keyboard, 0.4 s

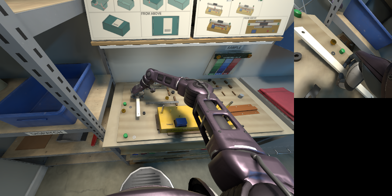R -63 502 435, 1 100 0, -100 1 -10, 8, tips 14 24 91, 15 53 92, 5 37 56, -8 35 51, -18 34 46. Base. Camera 544, 0 75 66, 100 0 0

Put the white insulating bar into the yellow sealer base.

> d38 r45 s13 e11 x3
